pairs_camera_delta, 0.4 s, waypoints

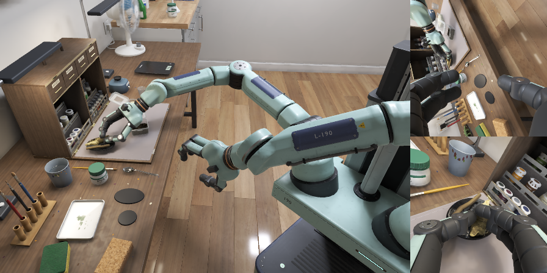R -401 1 1203, -74 67 -5, -64 -68 36, 5, tips 0 -15 175, 15 3 173, -15 22 179. L -29 87 873, -53 19 82, 54 83 15, 60, tips 0 42 167, 15 -40 169, -15 -40 169. Camera 775, 0 -80 -60

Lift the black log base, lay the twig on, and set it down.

R: position x=+0 y=+11 z=+9 rotation rx=+0.1 ry=+0.0 rz=+0.0 grip=-5 thumb thumb_x=+0 thumb_y=+4 thumb_z=-1 index index_x=+0 index_y=+7 index_z=+3 middle middle_x=+0 middle_y=-15 middle_z=-5 | L: position x=+0 y=+0 z=+0 grip=+1 thumb thumb_x=+0 thumb_y=+0 thumb_z=+0 index index_x=+0 index_y=+0 index_z=+0 middle middle_x=+0 middle_y=+0 middle_z=+0
